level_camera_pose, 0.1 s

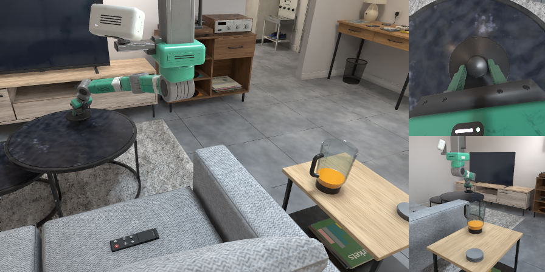R -723 827 1656, -44 84 33, 59 0 80, 50. Base. Camera 1363, 2 50 86, 100 -4 0
R319707664456584533559500580050 B500500500

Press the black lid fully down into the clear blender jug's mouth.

R320706661456584533559499580040
